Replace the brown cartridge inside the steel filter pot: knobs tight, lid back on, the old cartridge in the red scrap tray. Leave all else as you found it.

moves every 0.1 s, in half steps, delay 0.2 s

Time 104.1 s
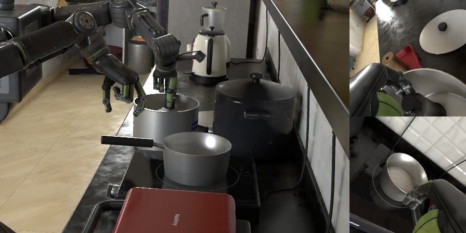C517 R472604595500600501598500482056t515511624i524583626m507582626r490540566l478539560e397572544 L500627693500600500489500401023t515473624i524434625m506435625r490459563l479460557e460561731

L498498501500606500500r500500497l500500498e481474577
L498496501500606500500
L498496501500606500500r500499497l500499498
L498496501500606500500e469502588
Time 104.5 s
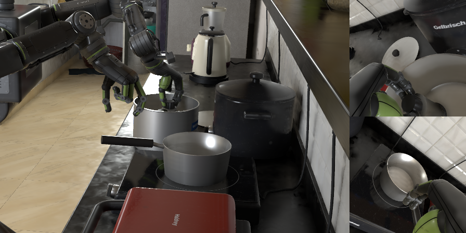C517 R472604596500600501598500482056t515511624i524583626m507582626r490540566l478539560e397572544 L500627693500600500422500438023t515473624i523435625m506436626r490460560l479460554e457555746

L497496500500604500500
L497496500500596500500r500499499l500499499
L496498501500586500500e474508552
L496498501500580500500t500481495i499509498m500510496l500499499
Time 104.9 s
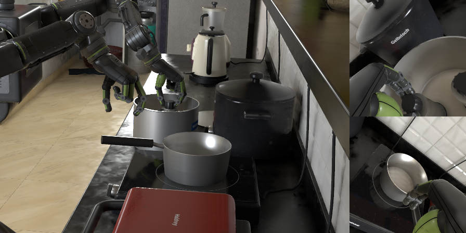C517 R472604596500600501598500482056t515511624i524583626m507582626r490540566l478539560e397572544 L500627693500600501401500511023t515473624i523435625m506436626r490459557l478459552e451555765

L496498501500572500500t500480494i499510497m500511495r499499499
L496498501498566501500
L497498500498566501500e500546517
L497496500500570500500t502479494e507574512
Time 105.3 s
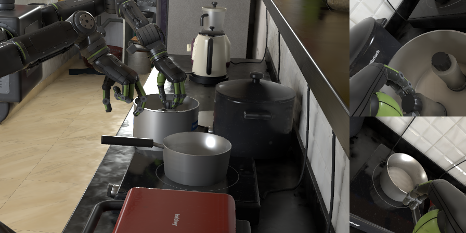C517 R472604596500600501598500482056t515511624i524583626m507582626r490540566l478539560e397572544 L500627693500600501424500565023t514473624i523434625m506435626r490458556l478458551e447557773

L496496501502572499500e513594500
Re504500502 L496498501500578500500e520592480
L496498501501592502500
L496498501502604499500
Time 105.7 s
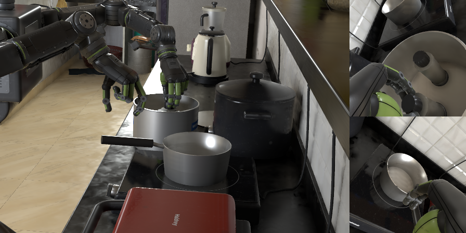C517 R472604596500600500598500482056t515511624i524583626m507582626r490540566l478539560e397572543 L500627692500600500465500594023t514473624i524435625m506435625r489457556l478458551e448571775

L496498501502608499500
L496498501500600500500
L496498501501582502500e529492413
L494496502502558499500
